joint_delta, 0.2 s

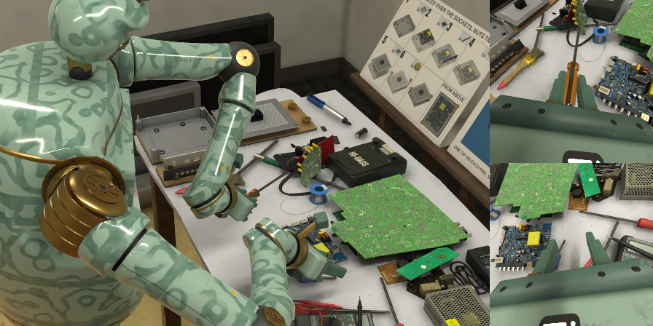R joints 62 27 -91 105 25 -68 -89, 515 -9 86, 69 34 -64, 45 -90 0, 50. L joints 92 13 -137 120 105 -141 30, 383 229 92, 50 66 -56, 63 -72 -29, 20. Torso joints 317. Base. Camera 159 -1186 1159, 13 82 -56, 99 -15 0

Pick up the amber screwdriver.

L500530507527454485405480 B500500500
